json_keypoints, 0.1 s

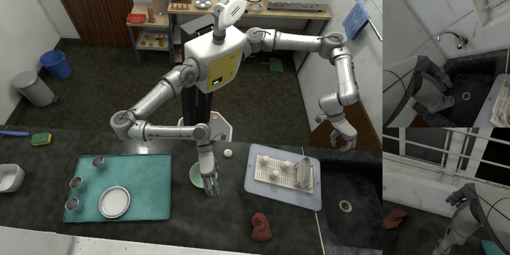R 578 -391 225, 49 10 -87, 67 -68 29, 104, tips 9 -10 133, 25 112 135, 6 113 135, -11 113 131. L 778 189 235, 28 -2 -96, -96 -12 -27, 19, tips 16 -33 134, 26 -68 135, 7 -68 135, -11 -43 71. Base. Camera 740 -631 1137, -43 28 -86, 57 82 -1
{"right": {"points": [519.8, -403.2, 328.8, 536.8, -348.8, 206.4, 619.4, -433.3, 242.8], "thumb": [8.8, -10.0, 133.1], "index": [24.9, 112.3, 134.9], "middle": [6.5, 112.7, 135.3], "ring": [-11.4, 113.1, 131.3]}, "left": {"points": [744.6, 191.1, 350.2, 759.1, 186.9, 229.6, 796.2, 191.5, 240.1], "thumb": [15.7, -33.2, 134.0], "index": [25.8, -68.1, 134.9], "middle": [7.2, -68.3, 135.4], "ring": [-10.8, -43.2, 71.0]}, "base": [0.0, 0.0, 0.000]}

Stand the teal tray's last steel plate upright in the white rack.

{"right": {"points": [519.9, -403.5, 328.8, 536.7, -349.0, 206.4, 619.4, -433.6, 242.7], "thumb": [8.8, -9.9, 133.1], "index": [24.9, 112.2, 134.9], "middle": [6.5, 112.7, 135.4], "ring": [-11.4, 113.0, 131.4]}, "left": {"points": [739.8, 191.4, 347.5, 759.6, 192.7, 227.5, 796.1, 196.3, 239.8], "thumb": [15.5, -33.3, 134.0], "index": [25.8, -67.3, 135.0], "middle": [7.8, -68.2, 134.9], "ring": [-10.8, -43.1, 71.0]}, "base": [0.0, 0.1, 0.000]}
